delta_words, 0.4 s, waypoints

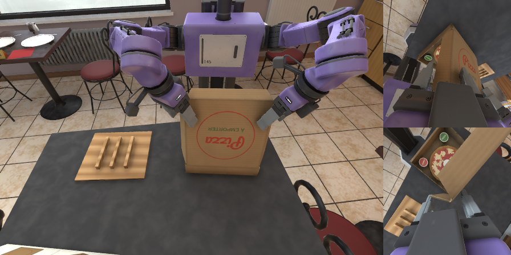R -35 378 408, 33 93 16, 72 -14 -68, 66. L 211 382 393, -31 93 21, -80 -14 -58, 66. Base. Camera 1455, -2 72 69, 100 3 0

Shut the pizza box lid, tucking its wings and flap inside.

R right 31 down 11 away 21 tipnear 3 cw 3 tipright 4 L left 26 down 7 away 22 tipnear 2 ccw 3 tipleft 4 B500500500
